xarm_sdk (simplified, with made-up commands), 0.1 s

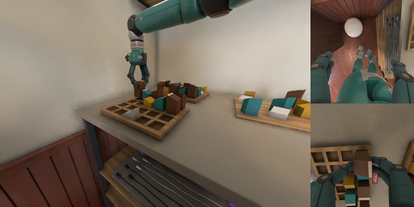R 668 -191 894, 0 0 -100, 48 -87 0, 33, tips 0 -26 145, 12 24 147, -12 25 146. L 299 165 1066, 1 0 -100, 32 -95 0, 126, tips 0 75 145, 12 -74 147, -12 -74 147. Base. Head -26 20. Camera 183 -41 977, 85 -41 -34, -44 -90 0
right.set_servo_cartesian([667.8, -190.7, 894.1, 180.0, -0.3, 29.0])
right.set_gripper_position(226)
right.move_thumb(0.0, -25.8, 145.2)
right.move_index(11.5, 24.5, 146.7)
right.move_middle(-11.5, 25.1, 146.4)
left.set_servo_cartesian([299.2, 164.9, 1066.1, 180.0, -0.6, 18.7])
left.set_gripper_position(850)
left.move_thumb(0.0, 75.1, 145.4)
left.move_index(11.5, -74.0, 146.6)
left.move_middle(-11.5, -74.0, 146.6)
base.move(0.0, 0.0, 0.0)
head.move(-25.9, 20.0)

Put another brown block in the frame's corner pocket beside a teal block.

right.set_servo_cartesian([667.8, -190.7, 891.1, 180.0, -0.3, 28.0])
right.set_gripper_position(127)
right.move_thumb(0.0, -16.3, 142.6)
right.move_index(11.5, 16.9, 145.0)
right.move_middle(-11.5, 17.4, 144.5)
left.set_servo_cartesian([298.9, 164.6, 1065.9, 180.0, -0.6, 18.7])
